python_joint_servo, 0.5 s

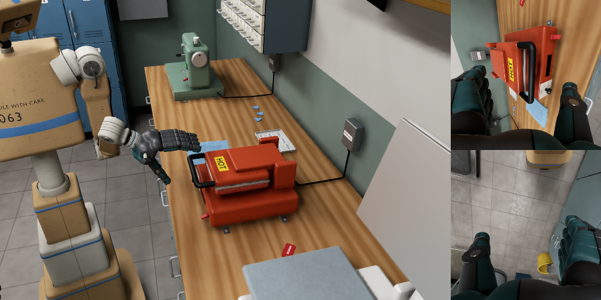R joints 56 15 60 18 -114 -81, 661 -242 214, 0 0 -100, 0 100 0, 156, tips 0 -96 181, 43 93 184, 14 93 184, -14 93 184, -43 93 184. L joints -3 -1 138 -55 -107 46, 334 450 231, 16 78 -61, -12 -60 -79, 156, tips 0 97 181, 43 -93 183, 14 -93 183, -14 -93 183, -43 -93 183. Torso joints 690. Camera 1400 131 1002, -75 36 -55, 44 90 -1
right.servo_j([0.970, 0.269, 1.048, 0.307, -1.988, -1.415])
right.gripper.move(0.156)
right.move_thumb(0.000, -0.096, 0.181)
right.move_index(0.043, 0.093, 0.184)
right.move_middle(0.014, 0.093, 0.184)
right.move_ring(-0.014, 0.093, 0.184)
right.move_little(-0.043, 0.093, 0.184)
left.servo_j([-0.050, -0.018, 2.412, -0.967, -1.874, 0.810])
left.gripper.move(0.156)
left.move_thumb(0.000, 0.097, 0.181)
left.move_index(0.043, -0.093, 0.183)
left.move_middle(0.014, -0.093, 0.183)
left.move_ring(-0.014, -0.093, 0.183)
left.move_little(-0.043, -0.093, 0.183)
torso.move(0.690)

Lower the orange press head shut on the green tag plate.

finish()
